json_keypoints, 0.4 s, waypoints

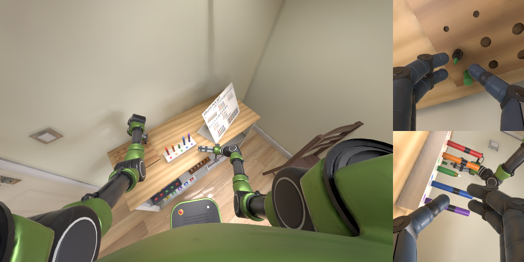R 492 -99 91, 27 96 0, -42 12 90, 22, tips 0 -20 145, 12 19 147, -12 19 147. L 634 320 76, -1 -8 -100, 5 100 -8, 24, tips 0 21 145, 12 -20 147, -12 -20 147. Base. Camera 103 -11 939, 53 -8 -84, -15 -99 0
{"right": {"points": [460.5, -215.0, 91.2, 501.2, -101.8, 71.7, 483.7, -96.8, 109.5], "thumb": [0.0, -20.0, 145.4], "index": [11.5, 19.0, 146.9], "middle": [-11.5, 19.1, 146.9]}, "left": {"points": [635.3, 329.1, 195.3, 635.5, 341.9, 74.0, 633.5, 297.7, 77.4], "thumb": [0.0, 21.1, 145.1], "index": [11.5, -20.2, 146.6], "middle": [-11.5, -20.4, 146.5]}, "base": [0.0, 0.0, 0.000]}

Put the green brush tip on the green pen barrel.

{"right": {"points": [460.8, -214.9, 91.1, 501.4, -101.7, 71.7, 484.1, -96.7, 109.4], "thumb": [0.0, -20.3, 145.5], "index": [11.5, 19.1, 146.8], "middle": [-11.5, 18.5, 146.9]}, "left": {"points": [637.2, 326.7, 156.0, 637.6, 339.5, 34.6, 635.6, 295.4, 38.0], "thumb": [0.0, 21.4, 145.2], "index": [11.5, -20.1, 146.8], "middle": [-11.5, -20.7, 146.6]}, "base": [0.0, -0.2, 0.000]}
